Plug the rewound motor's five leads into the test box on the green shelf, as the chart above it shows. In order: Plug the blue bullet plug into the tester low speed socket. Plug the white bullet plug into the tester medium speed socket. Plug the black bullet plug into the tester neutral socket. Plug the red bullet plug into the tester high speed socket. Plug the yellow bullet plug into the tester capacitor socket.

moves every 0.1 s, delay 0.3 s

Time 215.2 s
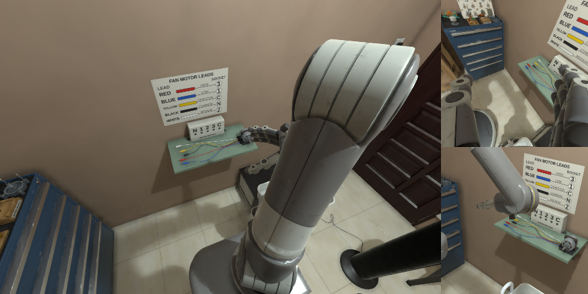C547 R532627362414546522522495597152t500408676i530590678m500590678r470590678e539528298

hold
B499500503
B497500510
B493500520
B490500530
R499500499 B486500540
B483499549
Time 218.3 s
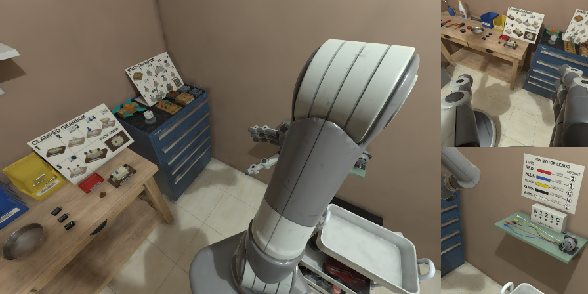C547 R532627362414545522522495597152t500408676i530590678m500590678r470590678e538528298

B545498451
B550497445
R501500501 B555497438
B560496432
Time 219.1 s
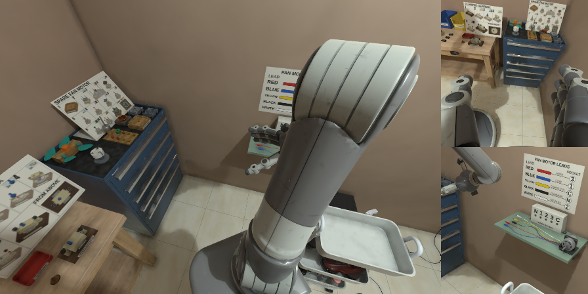C547 R533627362414546522522495597152t500408676i530590678m500590678r470590678e539528296

B568495421
B566495423
B564495426
B561495430
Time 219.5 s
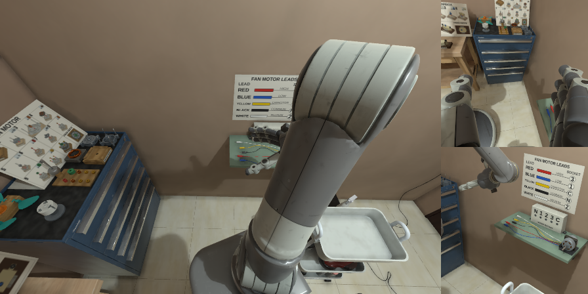C547 R533627362414546522522495597152t500408676i530590678m500590678r470590678e539528295

B558496435
B553496442
B547497447
B540497456
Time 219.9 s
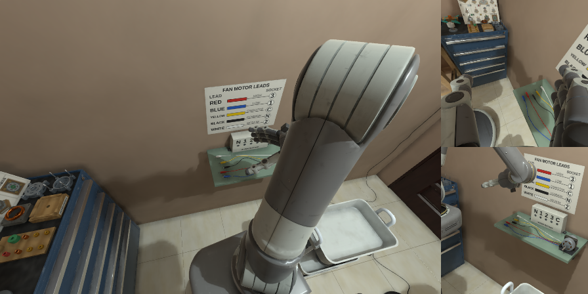C547 R533627362414546522522495597152t500408676i530590678m500590678r470590678e539528295

B534498464
R500500499 B527499474
B519499483
R499500499 B511499490
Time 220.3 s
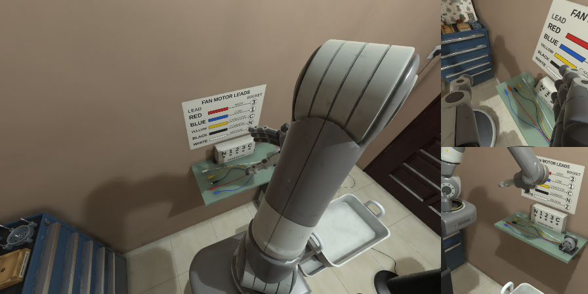C547 R533627362414546522522495597152t500408676i530590678m500590678r470590678e539528297

hold
hold
R500499499
hold
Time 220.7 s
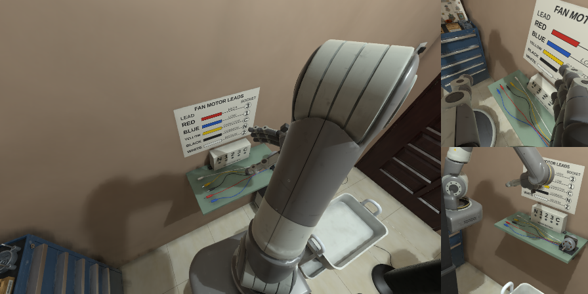C547 R532627362414546522522495597152t500408676i530590678m500590678r470590678e539528298

hold
hold
hold
hold
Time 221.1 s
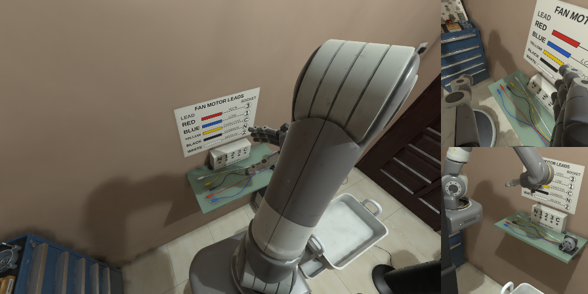C547 R532627362414546522522495597152t500408676i530590678m500590678r470590678e539528298

hold
Ri500501500r500501500 B500500500
Ri500508497r500508497
Ri500517491r500517491
Ri500528483r500528483
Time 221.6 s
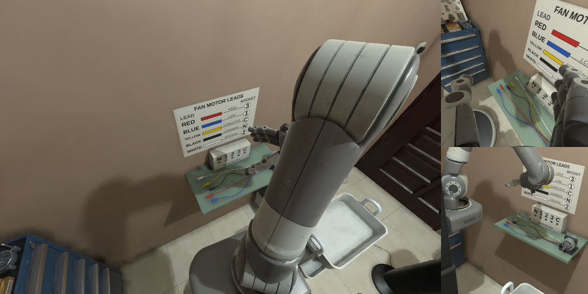C547 R532627362414546522522495597152t500408676i530590678m500590678r470590678e539528298

Ri500524484r500524484
Ri500518487r500518487
Ri500510492r500510492
hold
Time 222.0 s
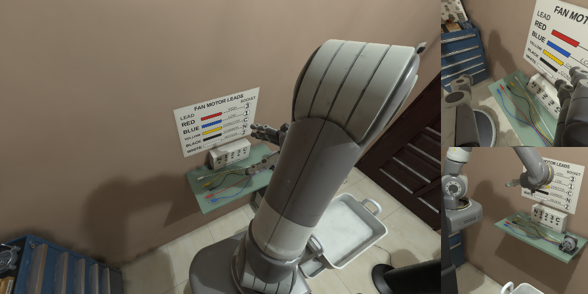C547 R532627362414546522522495597152t500407676i530611668m500590678r470611668e539528298

hold
R500502501501498497500t500506500m500494500
R499505504502495494500t500512500m500488500
R498510507504490488500
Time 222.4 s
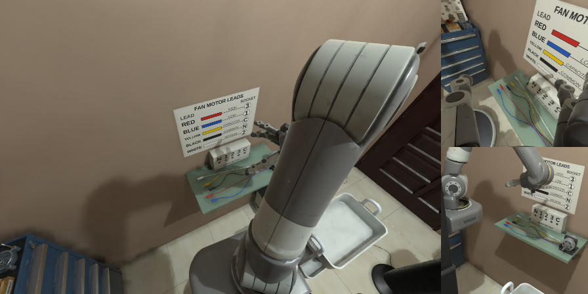C547 R532627362414546522522495597152t500407676i530625657m500590678r470625657e539528298

R498515510506486483500t500510499m500490499
R497518513508483478500t500508499m500489499
R497519514509481475500t500507500m500489500
R497518515509480474500t500507500m500488500
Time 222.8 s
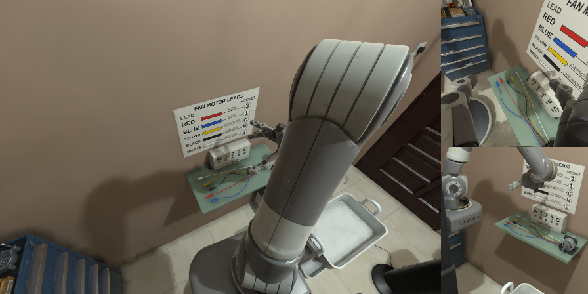C547 R532631364418556515510488599137t500418676i530625657m500579678r470625657e537528299

R496517515508479473500t500507500m500487500
R496515515508480473500t500507500m500488500
R495514513508480473500t500508500m500488500
R495513510507480473500t500508499m500488500
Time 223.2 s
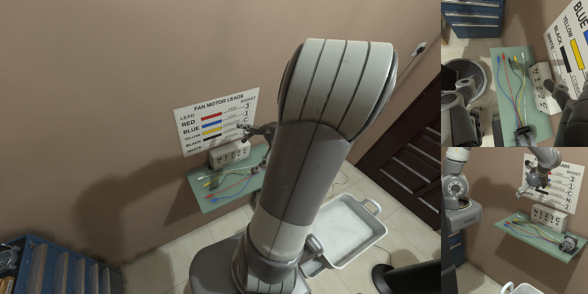C547 R531640370441581502474479594116t500426676i530625657m500565678r470625657e533528298

R495513508507479473500t500509499m500488496
R496514507507479473500t500509500m500488491
R497514506508479474500t500510500m500487485
R497515507509478476500t500510500m500488486
